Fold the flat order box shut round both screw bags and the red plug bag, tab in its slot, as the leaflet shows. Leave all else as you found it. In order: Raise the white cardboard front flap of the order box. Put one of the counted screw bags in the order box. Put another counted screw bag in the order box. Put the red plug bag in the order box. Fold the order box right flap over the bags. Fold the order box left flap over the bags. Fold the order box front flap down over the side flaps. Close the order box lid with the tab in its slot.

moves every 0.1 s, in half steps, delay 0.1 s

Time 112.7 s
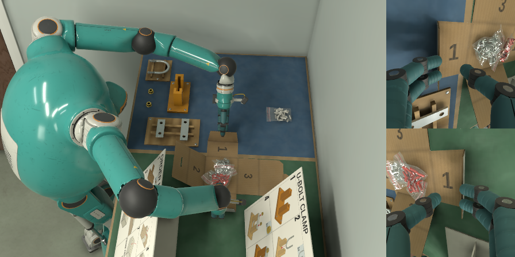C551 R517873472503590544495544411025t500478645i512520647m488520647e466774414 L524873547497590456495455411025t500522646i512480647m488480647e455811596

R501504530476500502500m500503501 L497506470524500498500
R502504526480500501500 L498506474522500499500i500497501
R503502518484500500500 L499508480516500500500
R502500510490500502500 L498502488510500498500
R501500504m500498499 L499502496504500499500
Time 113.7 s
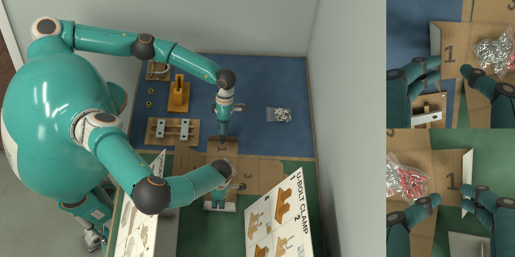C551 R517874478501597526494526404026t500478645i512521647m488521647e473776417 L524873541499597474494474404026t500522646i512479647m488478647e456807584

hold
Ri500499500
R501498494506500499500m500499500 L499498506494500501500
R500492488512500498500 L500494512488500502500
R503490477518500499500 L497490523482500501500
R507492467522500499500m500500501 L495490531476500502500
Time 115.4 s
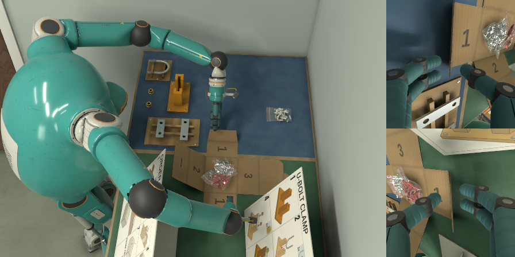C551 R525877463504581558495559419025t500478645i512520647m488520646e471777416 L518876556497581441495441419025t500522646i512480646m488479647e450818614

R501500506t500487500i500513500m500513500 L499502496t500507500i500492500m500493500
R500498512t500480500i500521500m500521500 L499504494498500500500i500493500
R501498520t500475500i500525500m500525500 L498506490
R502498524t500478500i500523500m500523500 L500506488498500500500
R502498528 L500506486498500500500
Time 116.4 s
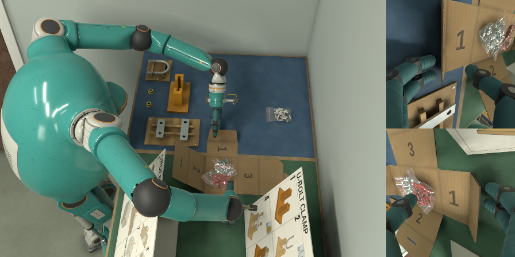C551 R526876474504581558495558419092t500445646i512554647m488554647e473778417 L518879550496579439495439421040t500529646i512472647m488472647e450820610

R500496526 L498494476
R500492524502500500500 L497488480
R501486520 L497484482
R502482516 L500480486502500500500
R502482512498500500500 L500478486504500499500
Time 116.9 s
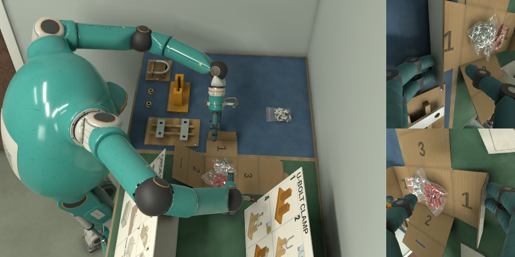C551 R526874480504581559495559419094t500445646i512555647m488555646e474778418 L517876544496579439495439421040t500529646i512472647m488472647e451820608

R500480514 L498478484506500499500
R501478518498500500500 L499476480506500499500i500501500
R502478524496500501500i500498500m500498501 L498474476506500499500
R500478528494500501500 L498476472506500499500
R501480532492500501500m500497501 L497478470506500501500
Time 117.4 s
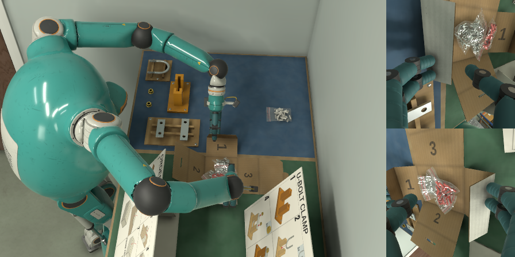C551 R527868485504583555495556417094t500445646i512556647m488556646e473777417 L517870539497583444495444417040t500529646i512471647m488471647e453814607

R501486534492500501500 L497484468506500501500i500502500
R502490536492500499500i500498500 L499488466506500499500
R502494538492500499500m500495501 L499490466506500499500m500501500
R502496540490500502500i500498500m500493501 L498492464508500501500
R503500542488500502500m500491501 L498496462508500501500
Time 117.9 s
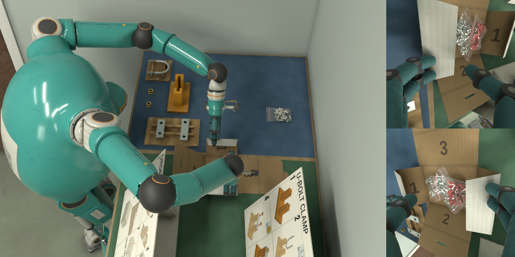C551 R527864492504588548495548412095t500445646i512554647m488559646e477777419 L516865532498586449495449414039t500529646i512472646m488472647e455809601

R501504546486498502500i500501500m500491501e539502532 L498498460508500499500
R501506548484500502500i500501500e544498538 L498498462508500499500
R503500548480500501500m500501500 L496496464510500498500m500499500
R500502536476500502500m500503500 L498492472508500499500i500499501m500498500
R503498530472500502500m500504500 L499490478506500501500
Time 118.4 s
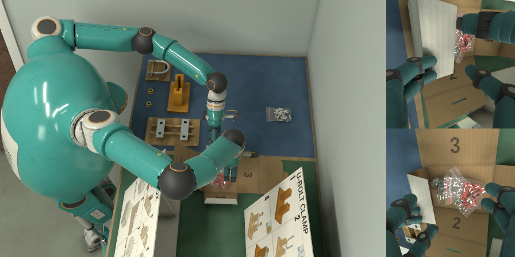C551 R528864504501595532495532406091t500444646i512554647m488551647e488778429 L516864521498590456495456410038t500529646i512474646m488473646e457806590

R502500524472500500500 L500494488i500499500
R501504518474500500500 L499500492502500500500i500499500
R502510510476500502500 L500506498
R501516506480500501500 L500508500i500499500
R499516504484500500500 L501500508
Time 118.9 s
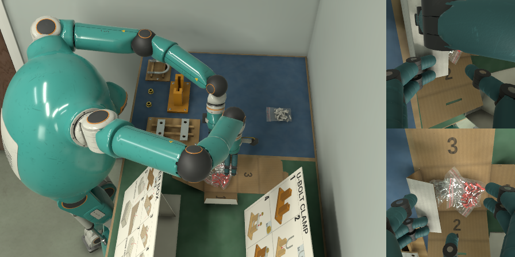C551 R528866509501600505494505400093t500445646i512554647m488554647e499778442 L516863518498592460495460409040t500529646i512472647m488472646e457804585

R500510502490500502500 L502488516
R500506502496500501500 L501480520
L500480516
L499488508
hold
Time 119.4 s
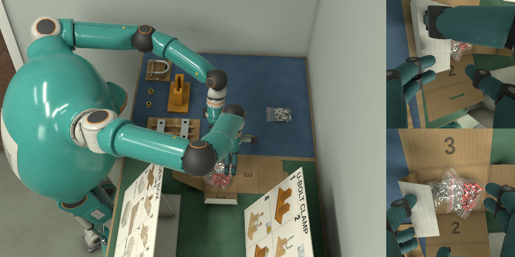C551 R528868509500600499494500400093t500444646i512554647m488554647e502778446 L516860522498591460495460409040t500529646i512472647m488472646e457802589

hold
hold
L501504496
L501508492
L500512488
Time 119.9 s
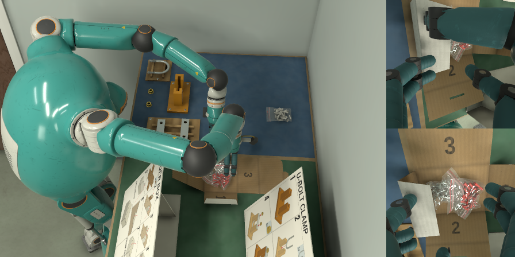C551 R528868509500600500494500400093t500444646i512554647m488554647e502778446 L516860521498591460495460409040t500529646i512472647m488472646e457802589

R500500500 L500514486
R500498498 L498516488
R500494498 L499514492
R497488496 L501510496
R496480490502500500500 L502508498
